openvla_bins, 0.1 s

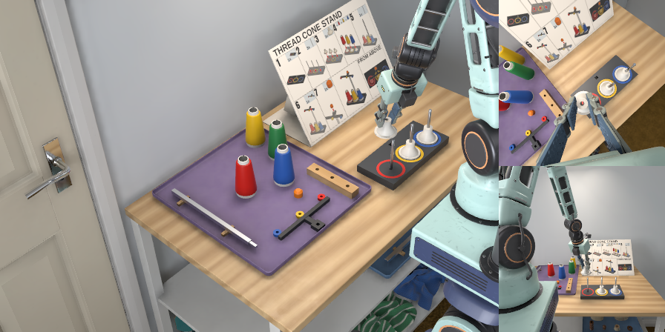R 347 -122 1793, -6 46 89, 95 -25 19, 23. Base. Camera 1287, -7 -76 -65

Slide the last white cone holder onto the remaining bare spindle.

132 131 130 127 128 128 32 128 128 128
